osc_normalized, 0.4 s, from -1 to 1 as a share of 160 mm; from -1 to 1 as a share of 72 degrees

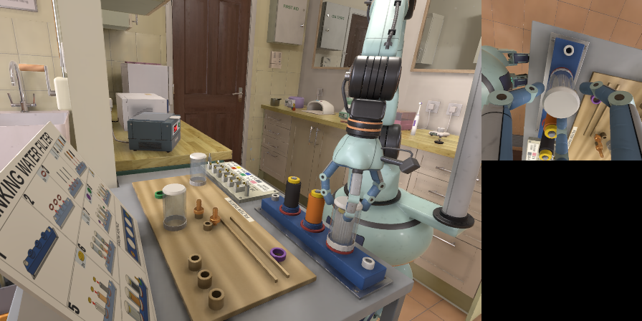R 267 159 134, -1 0 -100, 95 -31 0, 61, tips 0 -38 146, 33 20 146, -34 19 146. Base. Camera 719 475 382, -49 -82 -31, -87 50 6

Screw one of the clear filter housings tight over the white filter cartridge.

[0.000, 0.000, 0.000, 0.006, 0.003, 0.615, 0.25, 0.000, 0.025, 0.000, -0.021, -0.019, 0.000, 0.024, -0.019, 0.004, 0.000, 0.000, 0.000]
